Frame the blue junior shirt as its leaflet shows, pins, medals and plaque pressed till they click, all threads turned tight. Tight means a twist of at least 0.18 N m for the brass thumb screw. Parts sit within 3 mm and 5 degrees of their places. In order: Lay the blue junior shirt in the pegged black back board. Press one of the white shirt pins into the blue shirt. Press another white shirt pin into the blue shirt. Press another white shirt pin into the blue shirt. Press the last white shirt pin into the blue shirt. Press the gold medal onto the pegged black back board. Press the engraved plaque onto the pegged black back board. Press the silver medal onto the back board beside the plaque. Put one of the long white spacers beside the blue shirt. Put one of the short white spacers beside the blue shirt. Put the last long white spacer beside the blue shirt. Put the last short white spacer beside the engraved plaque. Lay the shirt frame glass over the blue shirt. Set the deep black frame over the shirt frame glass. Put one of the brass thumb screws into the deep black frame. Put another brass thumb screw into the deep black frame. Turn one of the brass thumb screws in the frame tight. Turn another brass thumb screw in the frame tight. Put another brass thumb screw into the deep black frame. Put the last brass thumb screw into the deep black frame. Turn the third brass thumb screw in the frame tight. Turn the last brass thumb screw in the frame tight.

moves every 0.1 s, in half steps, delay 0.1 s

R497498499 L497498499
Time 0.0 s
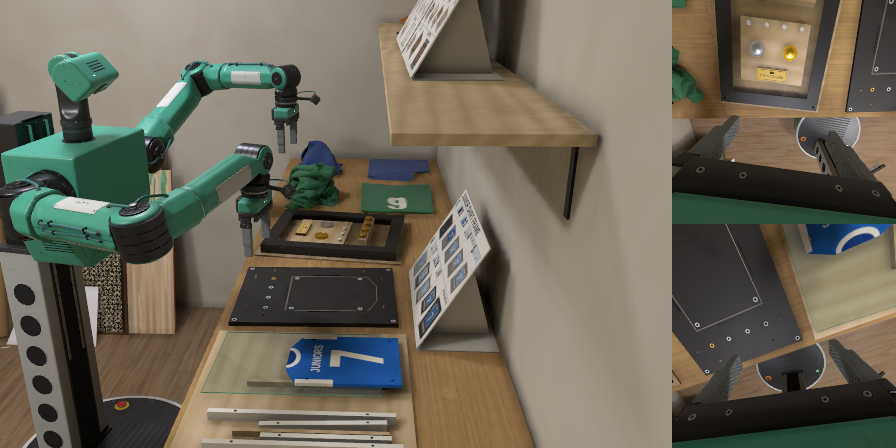C521 R453652615500600500477500403110e408610533 L463625747500600500477500403110e385578799

B503498502
B511493506
R499500496 B523486513
B534479519
B543474523
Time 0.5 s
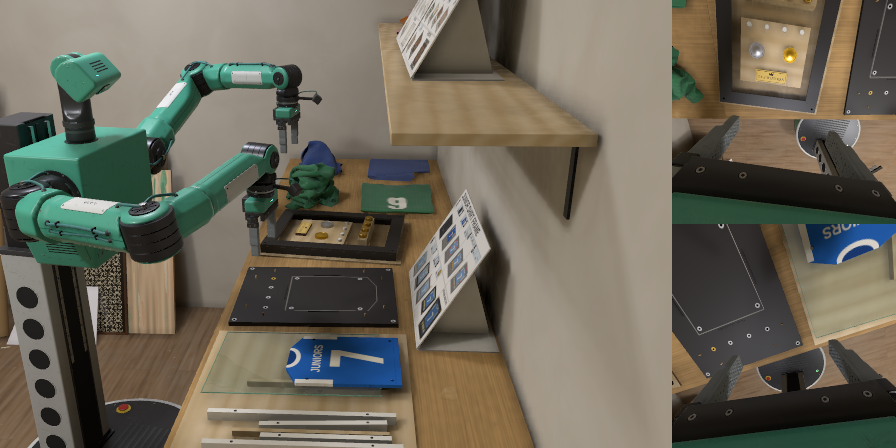C521 R461651613501600500480500402110e420610529 L466625745500600500481500402110e388578793

L501498494 B549470526
B552468529
B553468530
B552469529
B548471527
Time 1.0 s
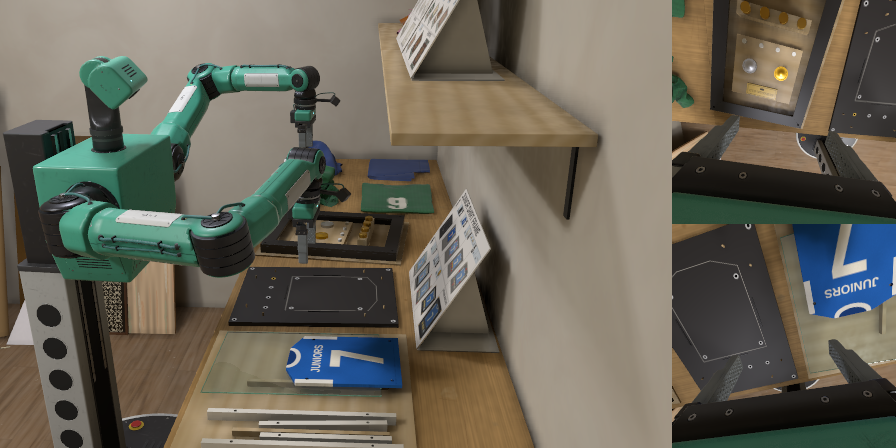C521 R489652605500600500491500400110e457610518 L480625737500600500491500400110e396578777

B541475523
B533480518
B522487512
B511493506
hold
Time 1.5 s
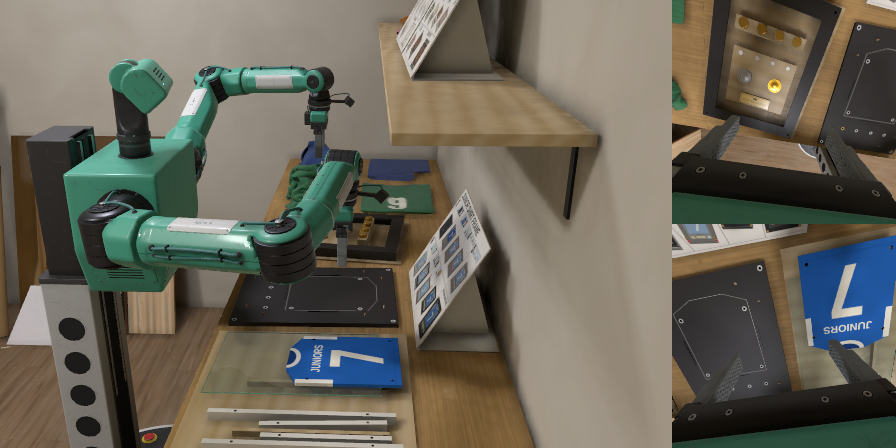C521 R505652602500600500497500400110e478610513 L488625733500600500497500400110e401579769

hold
hold
hold
hold
hold
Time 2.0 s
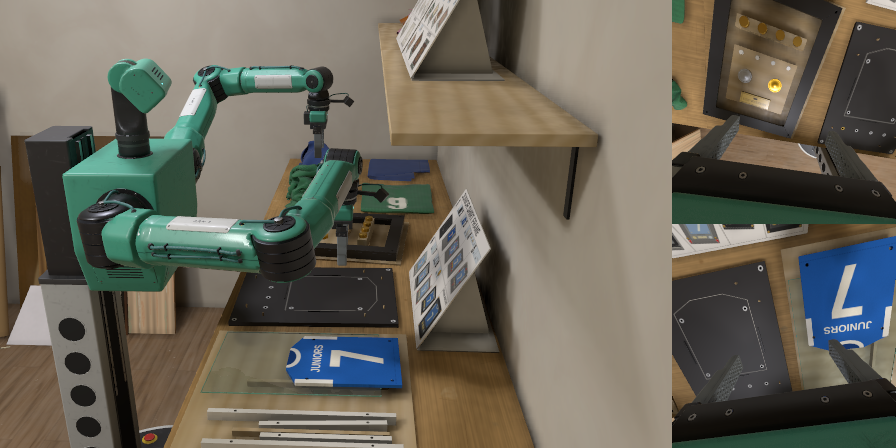C521 R505652602500600500497500400110e477610513 L488625733500600500497500400110e402578768

hold
hold
hold
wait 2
L496498501
L494498502
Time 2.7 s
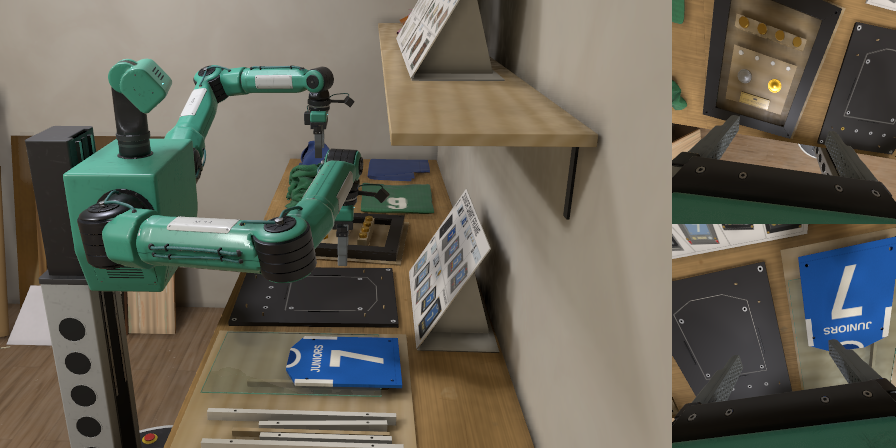C521 R505652602500600500497500400110e478610513 L488625733500600500497500400110e402578768

L492498506500498500500
L491496508500496500500e494500502
L488496510499496498500e489502502
L486498512499496498500e488506503
L486500514499496498500e486508504
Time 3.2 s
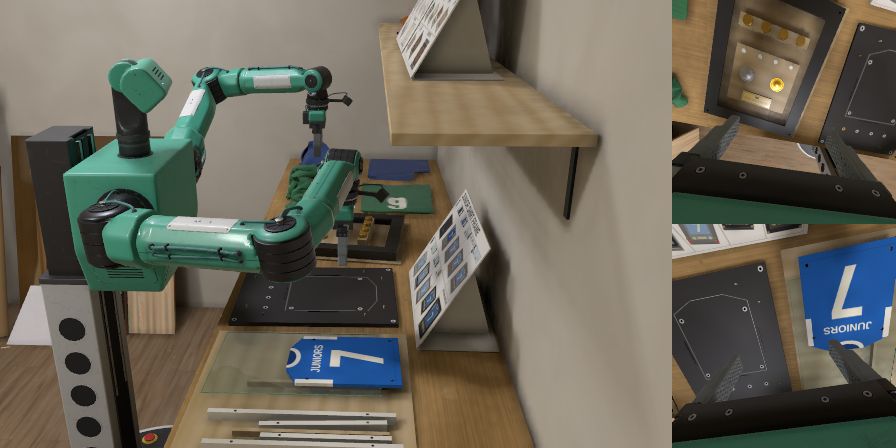C521 R505652602500600500497500400110e478610513 L486625736501600499500499400110e399580770

L484500515499494498500e486510504
L482500517499494498500e484512505
L481502518499494498500e486518507
L481504518497494499500e484520508
L481506518497494499500e484522508
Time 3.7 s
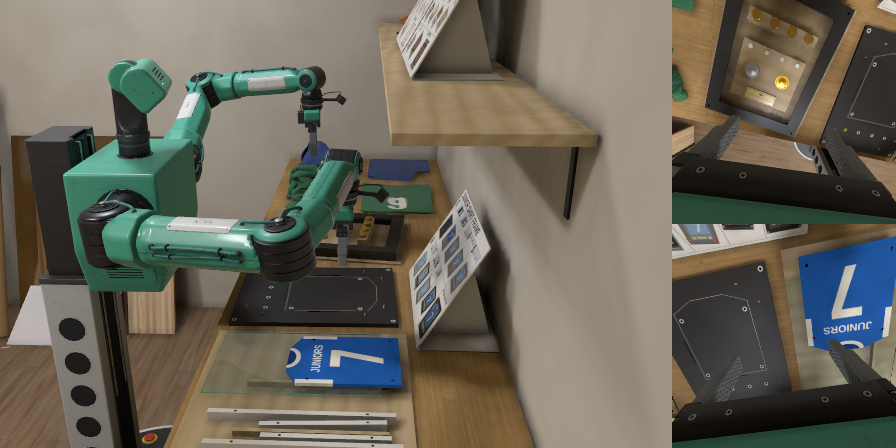C521 R505652602500600500497500400110e477610513 L483625740502600498504498400110e394584771

L479506516497494499500e486522507
L480508513497496499500
L482510512497496499500
L483512511497496499500e489532509
L486514507497496499500e492536510
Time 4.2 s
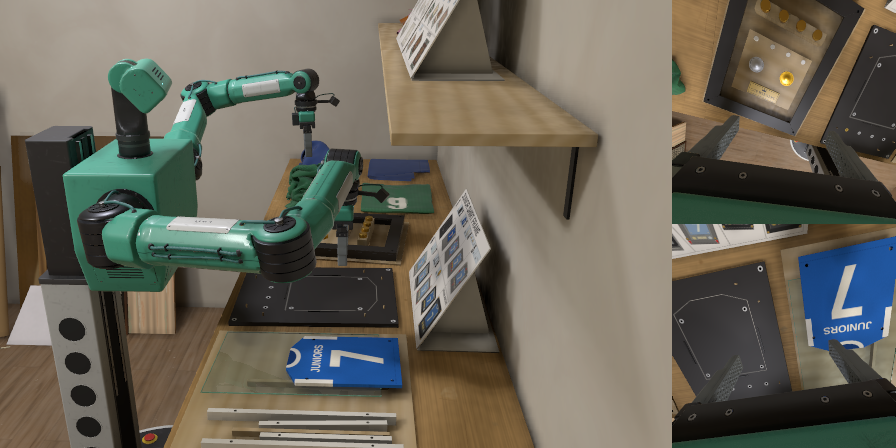C521 R505652602500600500497500400110e477610513 L478628745503600495509494401110e389592774

L488514503496498501500e497540509
L488514501496498501500e501542509
L491514497497500499500e506544508
L494514492497502499500e510544508
L498514489496502498500e516546506
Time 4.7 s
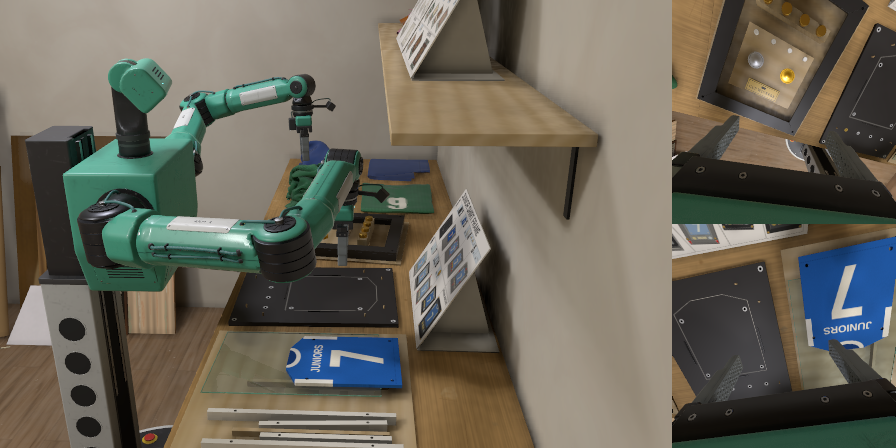C521 R505652602500600500497500400110e477610513 L476633746503600491511491401110e387602776

L501512487497502499500e519546507
L503510483497504499500e525542505
L506508479497504499500e529538505
L508506480500506500500e530532502
L508504480500506500500e533524502
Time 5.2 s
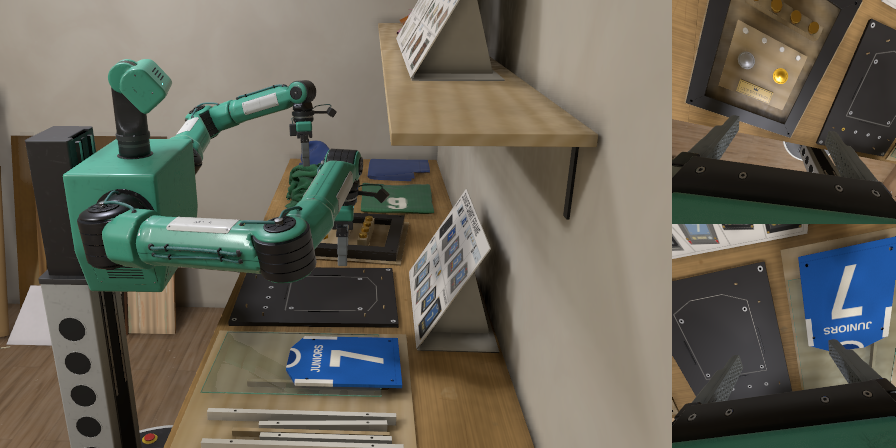C521 R505652602500600500497500400110e477610513 L477636742504599487508487401110e393613777

L508502480500506500500
L511498481
L511498483498504501500
L512496485498506501500e529510497
L513492487e532508498
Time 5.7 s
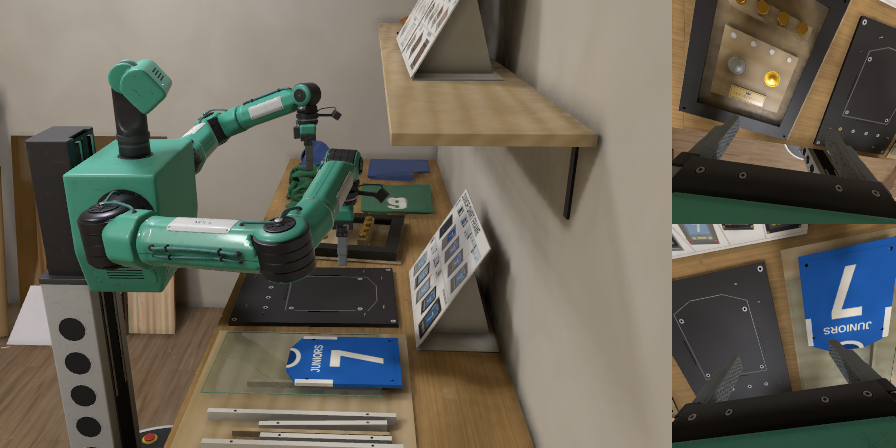C521 R505652602500600500497500400110e477610513 L481637738502599487503487401110e400617777

L510492486502504499500e531510496
L508492487503504501500
L509488489503504501500
L509488489503504501500
L508488490503504501500
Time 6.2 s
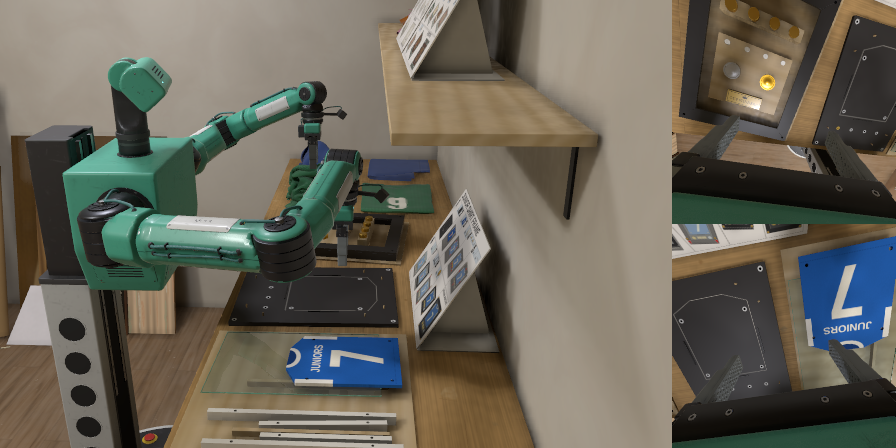C521 R505652602500600500497500400110e478610513 L484635735501599488499488401110e407621776

L508486490503502501500
L506484491506502501500
L506484494
L504484495504502499500
L502484496504502499500
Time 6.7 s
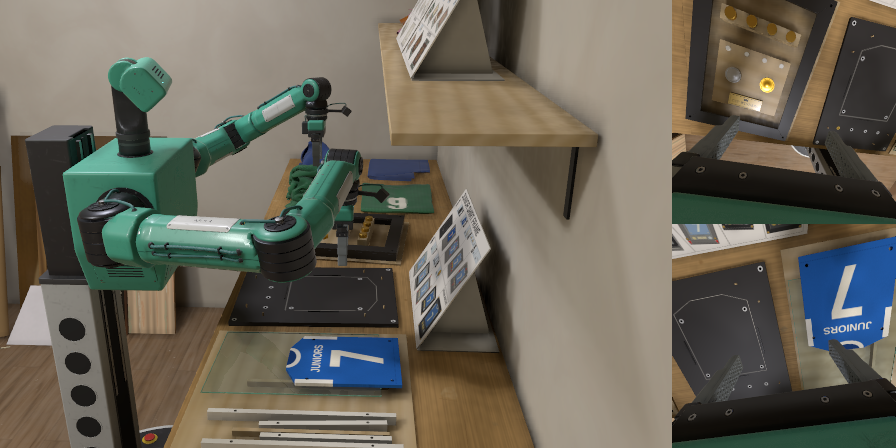C521 R505652602500600500497500400110e478610513 L487632733500600492497492400110e414622775

L502484496506502501500
L502484499506500501500
L502484499504500499500
L499486498504500499500
L499488498
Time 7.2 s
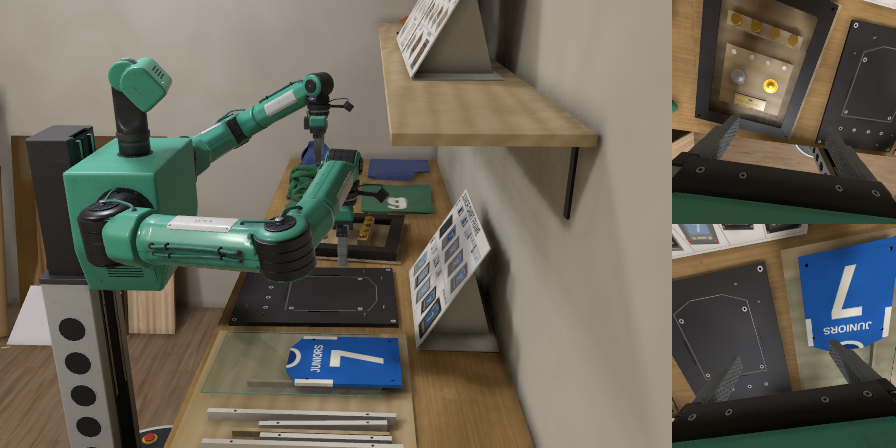C521 R505652602500600500497500400110e477610513 L488628733500600496496496400110e415617775

L500488500503500501500
L500488500504500499500e496472498
L499490498e487458499
L497490499e476444499
hold
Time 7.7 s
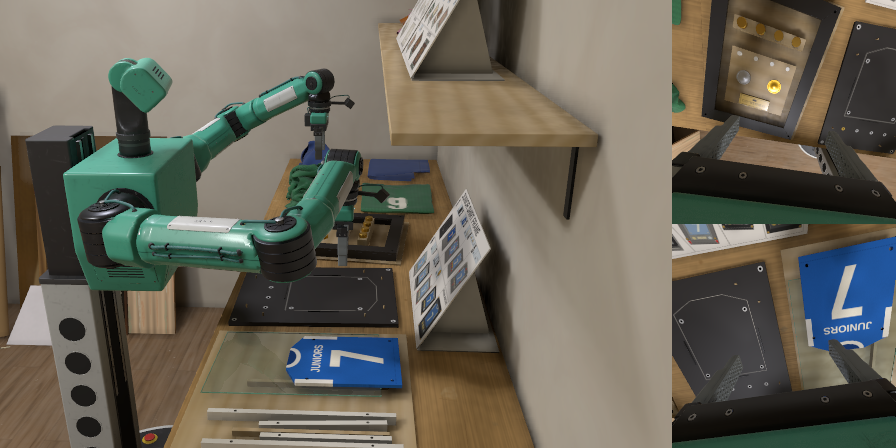C521 R505652602500600500497500400110e477610513 L488626733500600499496499400110e413608774

L496492501
L497494499502500499500
hold
hold
hold
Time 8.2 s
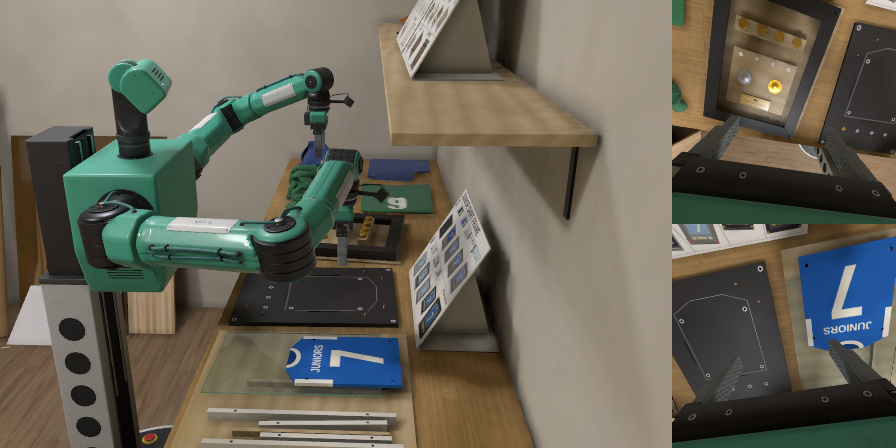C521 R505652602500600500497500400110e477610513 L488625734500600500496500400110e412606774

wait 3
L495496496
hold
hold
L498496497
hold
hold
R496498501503500501500
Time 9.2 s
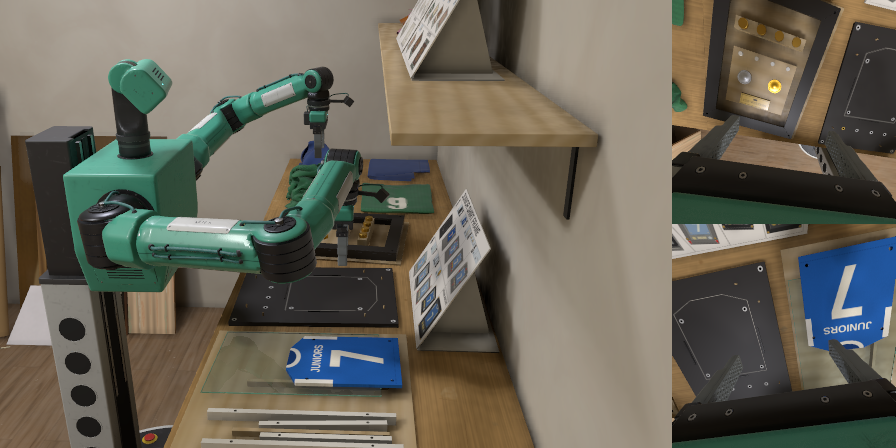C521 R505652602500600500497500400110e477610513 L488625733500600500496500400110e412605774

R492498506507500503500
R486500512511498505500e500502500
R480498520514496507500e499496498
R474496527519496511500e496498491
R469494533525498512500e496504491
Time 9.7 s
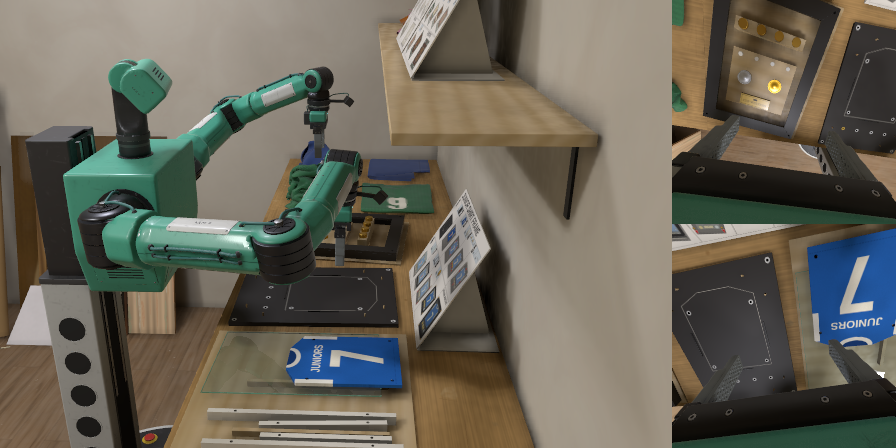C521 R502652605497600507498507400110e477610512 L488625733500600500496500400110e412605774

R463490539529498515500e495504489
R458482545535498517500e494504487
R455474549539500520500e492508481
R453464553544504523500e491508479
R453454555548506526500e491506482
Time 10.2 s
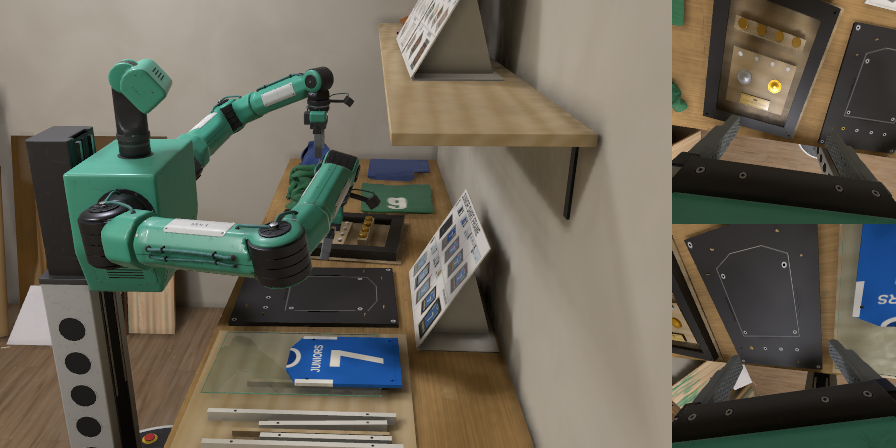C521 R491647618480590539495539408110e475611507 L488625733500600500496500400110e412605774

R457442555549508527500e490504481
R463428553552512528500e490508481
R471416550554518531500e488508479
R481408544555522533500e486508476
R496400534555528536500e484510472
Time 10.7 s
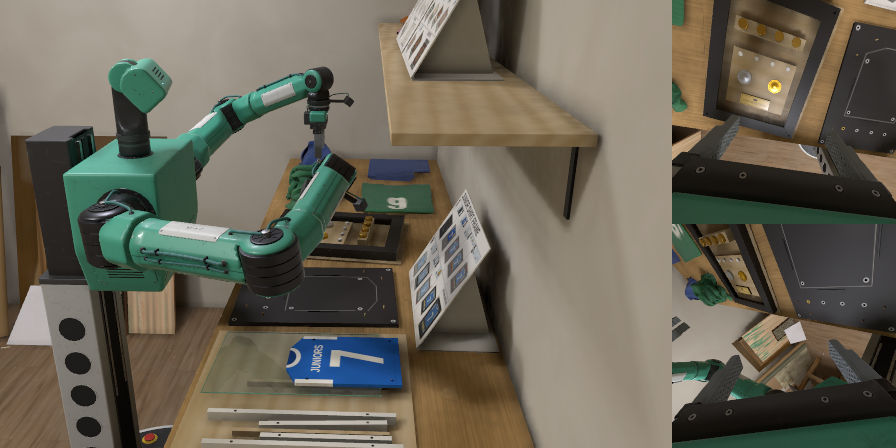C521 R482632632467559574474570433110e472612502 L488625733500600500496500400110e412605774

R513398523551534538500e483514471
R532400512551540541500e483510475
R551406497548544543500e481512472
R567418485541550545500e480512470
R582436475536554548500e482514473
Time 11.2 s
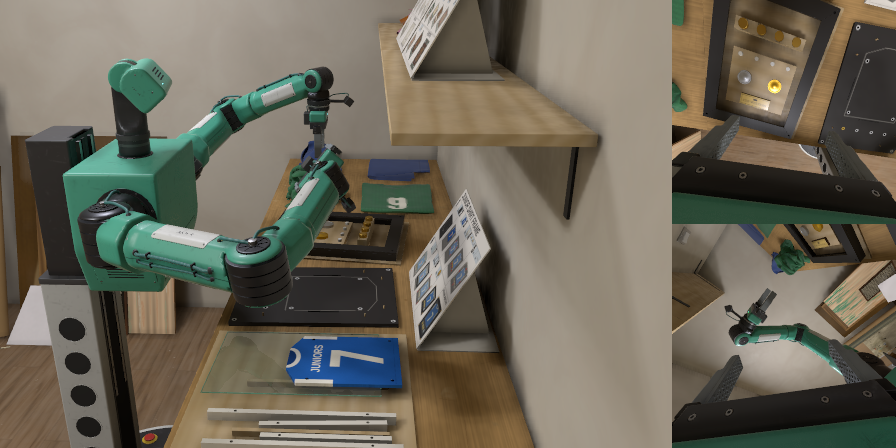C521 R488605637485508599434573484110e467613495 L488625733500600500496500400110e412605774

R593456467531556551500e487512484
R603476468525554556500e496508493
R608496474518554560500e507510507
R603516482513552563500e518506524
R592542487508550567500e525506534
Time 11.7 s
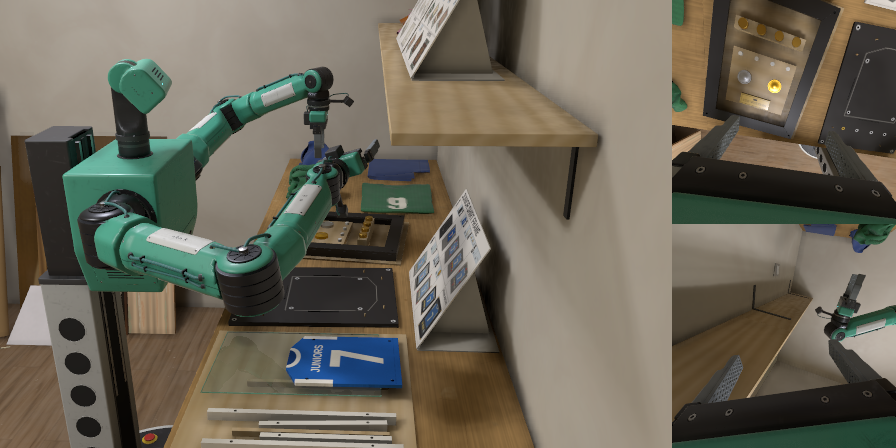C521 R515595630538488592413530539110e465614492 L488625733500600500496500400110e412605774

R578558487504548567500e526504536
R558576483496544567500e525506538
R537588480490540569500e523508535
R518594476485538568500e523500538
R500594471483534564500e519502533
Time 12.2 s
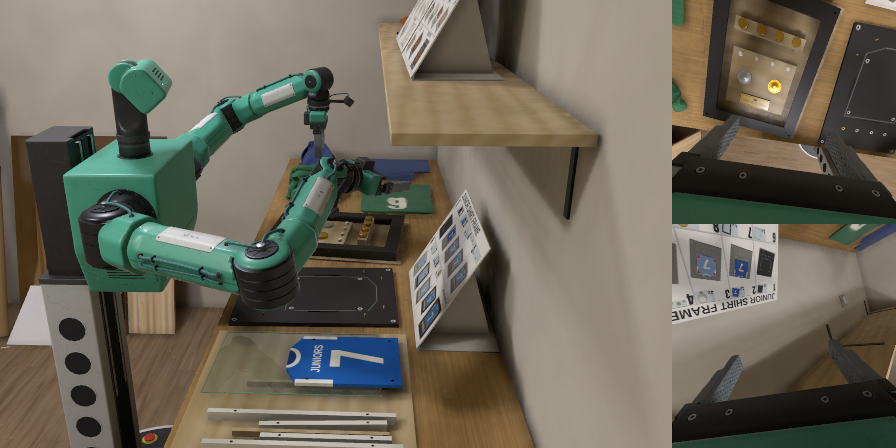C521 R534613627570524567436480574110e471616500 L488625733500600500496500400110e412605774

R487590466481532563500e518504531 Le502492499
R472582461479530562500e514504529 Le500496500
R461572459476526559500e514504529
R455560460478522553500e512502526
R449550462477520549500e512504526
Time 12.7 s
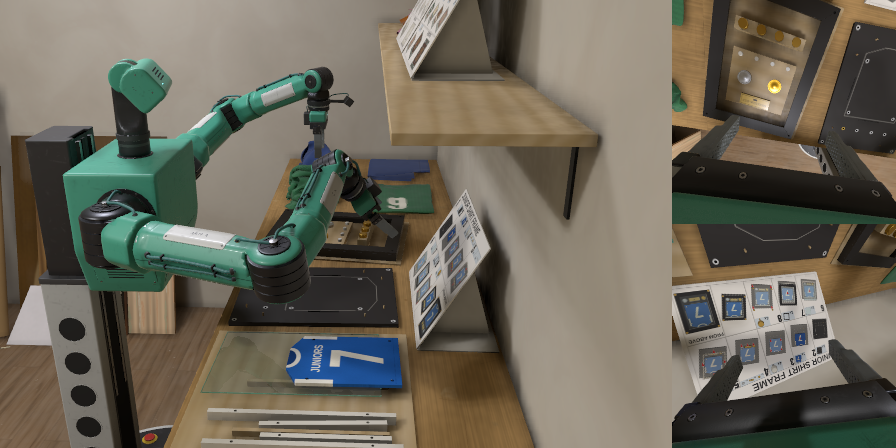C521 R530637618556573539476469592110e475617508 L488625733500600500496500400110e412605774

R444538463476516547500e510504522
R444528465478512543500e510506522
R445520467479508538500e508506519 Le502496499
R450512471482506534500e507504517 Le504502499
R456506474483504528500e507504517
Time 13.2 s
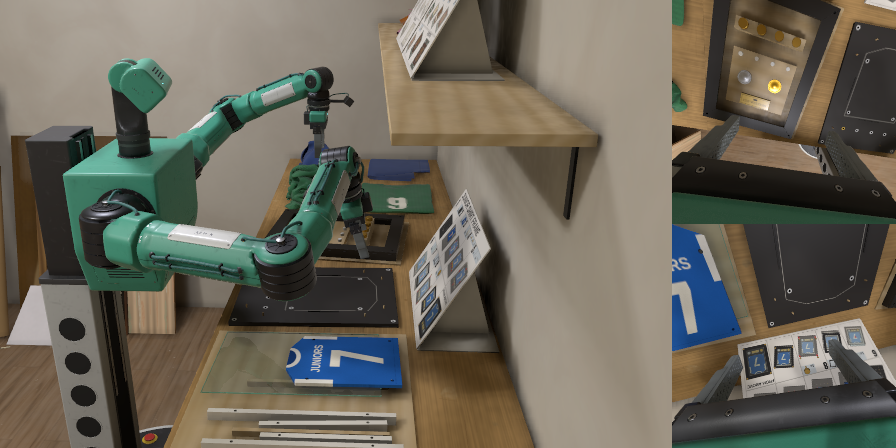C521 R514648608521597514500486599110e478618513 L488625733500600500496500400110e412605774

R461502478485502524500e507504514
R466500482487502520500e506504513
R473498484489502517500
R481498489492500510500
R489498491496500505500
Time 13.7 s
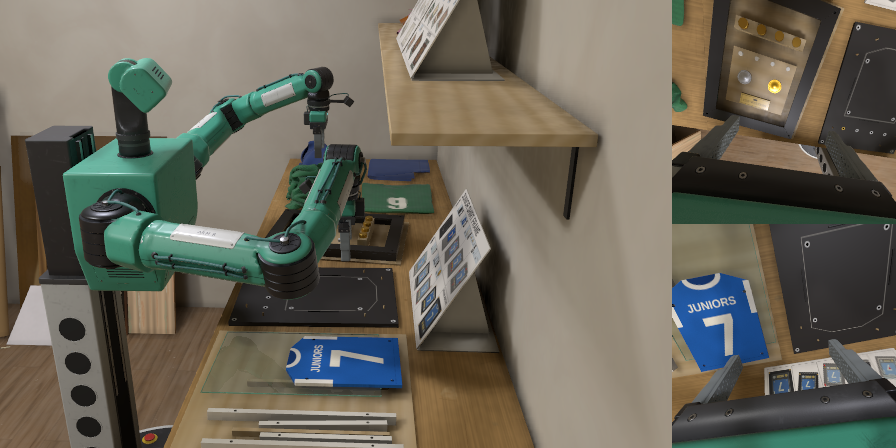C521 R506649603502600501504499600110e479618516 L488625733500600500496500400110e412605774

R494498494
hold
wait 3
R496498498
R495496496
hold
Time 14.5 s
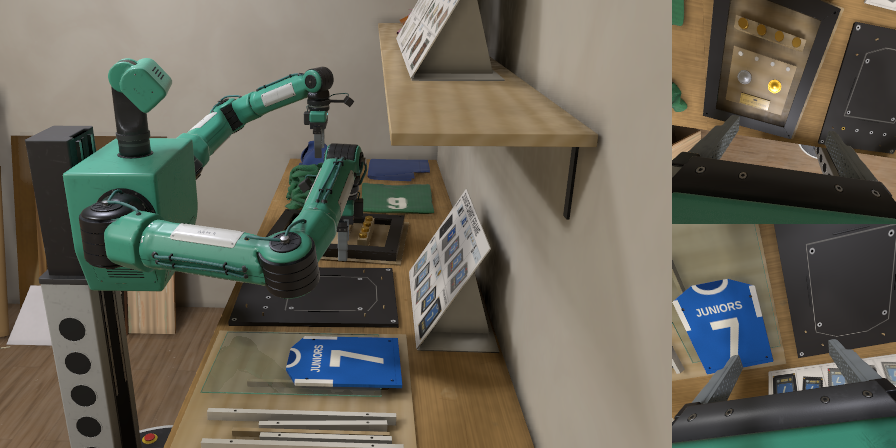C521 R505649602500600500504500600110e479618515 L488625733500600500496500400110e412605774

hold
hold
R501502494 L496504479500500500460
R503504491e497490495 L494510458500500500460e509496499
R507508486e495484489 L492518433500500500460
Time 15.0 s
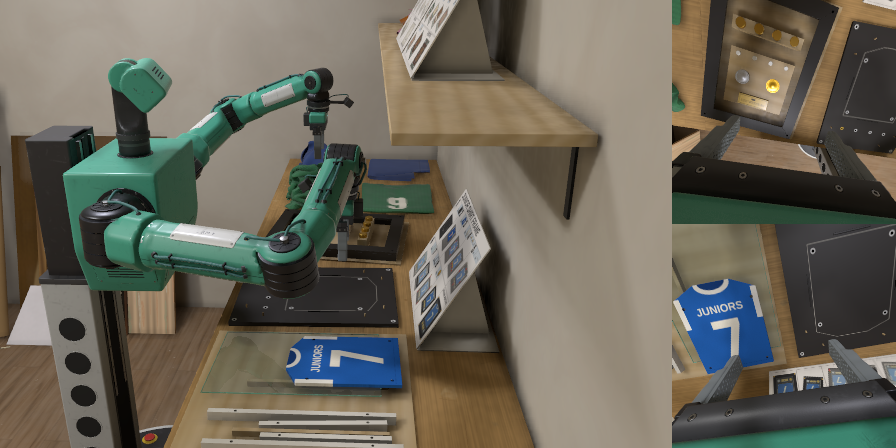C521 R505649602500600500504500600110e479618515 L488626731500600500496500400097e412605774

R511508483500500500500e495484489 L490522416498500501477
R511510481498500501500e494482487 L488528402
R515510478e492476484 L489530397
R518516473e492486484 L487530393
R520518472 L487528393498500501500
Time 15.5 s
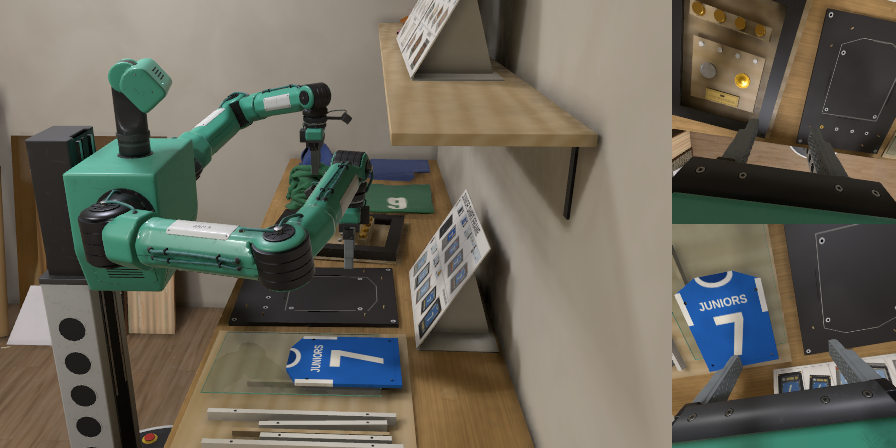C521 R510653596500600499504501600110e476612510 L485634704500600500496500400063e423599770

R522520471 L487530393
R524520467497500499500 L489532392497500499500e566468461
R524520467 L489530392e568464455
R524520467 L487528393497500499500e574468449
R524522467 L489530392e578472441
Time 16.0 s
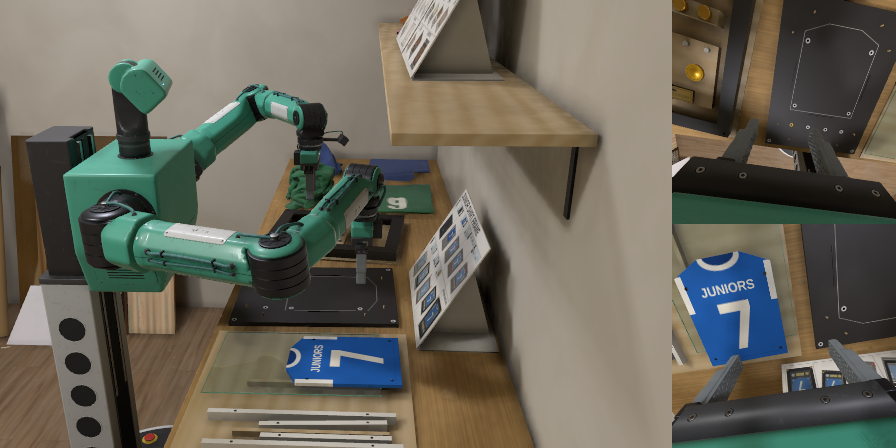C521 R516658589500600498504502600110e475615507 L483642678500600499496499400063e437592762

R523522466498500501500 L489530392497500499500e580474433
R524522467 L489530392e580476425
R524518467499500498500 L490530394497500499500e579480419
R524520467499500498500 L490530394e576486412
R524520467 L490530394497500502500e572490407
